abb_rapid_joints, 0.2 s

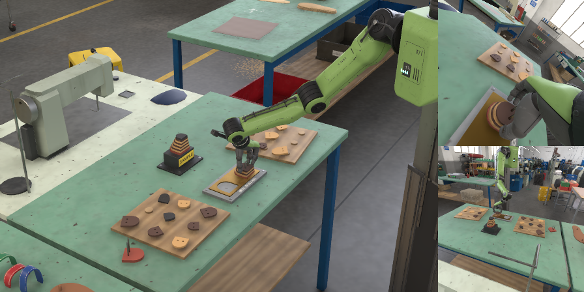R joints 23 28 47 -100 135, 376 -489 51, 1 0 -100, -89 -46 0, 55, tips 15 11 125, 24 81 126, 6 81 125, -10 42 57. Torso joints 923. Base. Camera 1436 1238 1283, -42 -76 -49, -87 49 -1
MoveAbsJ [23.1,27.6,46.5,-99.9,134.9], vmax, fine, tool0;
g_MoveTo 54.7;
Set_thumb [14.6,11.0,124.5];
Set_index [24.2,80.7,125.5];
Set_middle [5.8,80.8,125.5];
Set_ring [-9.8,42.0,56.6];
Set_torso [922.6];
Set_base [0.0,0.0,0.0];

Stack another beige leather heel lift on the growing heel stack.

MoveAbsJ [22.2,28.2,50.3,-103.2,134.2], vmax, fine, tool0;
g_MoveTo 62.5;
Set_thumb [14.6,8.0,124.5];
Set_index [23.2,85.0,125.4];
Set_middle [5.8,85.1,125.5];
Set_ring [-9.9,41.7,60.8];
